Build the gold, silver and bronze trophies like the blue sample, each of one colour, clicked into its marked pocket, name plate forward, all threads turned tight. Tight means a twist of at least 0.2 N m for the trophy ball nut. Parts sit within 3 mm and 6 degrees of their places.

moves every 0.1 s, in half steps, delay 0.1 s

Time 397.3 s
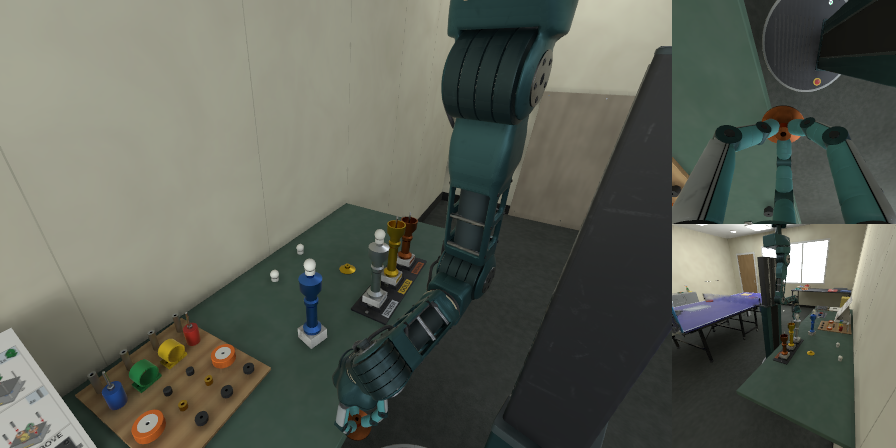C528 R512654337500600500531500405014t500485652i512507652m487508652e562588369

Rt499516492i479496489m521497490 B500500548
Rt499516492i479496489m521497490 B500500542
Rt499516492i479496489m521497490 B500500536
Rt499516492i479496489m521497490 B500500529
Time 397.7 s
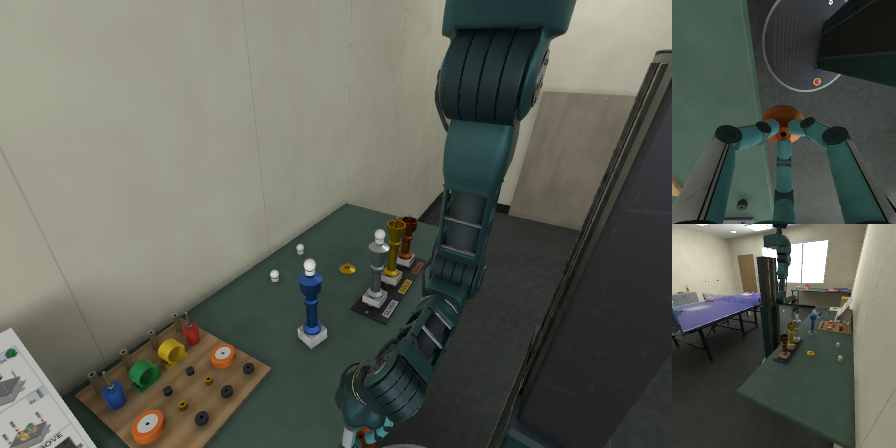C528 R513654330500600500545500411014t500485652i512507652m487508652e558588368

Rt499516492i479496489m521497490 B500500522
Rt499516492i479496489m521497490 B500500516
Rt499516492i479496489m521497490 B500500509
Rt499516492i479496489m521497490 B504500503
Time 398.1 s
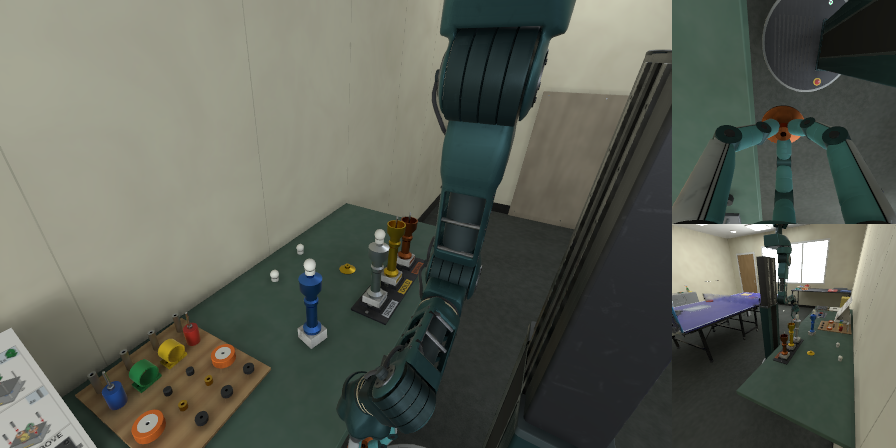C528 R514654326500600500551500414014t500485652i512507652m487508652e556588368

Rt499516492i479496489m521497490 B516500499
Rt499516492i479496489m521497490 B531500499
Rt499516492i479496489m521497490 B546500500
Rt499516492i479496489m521497490 B554500500
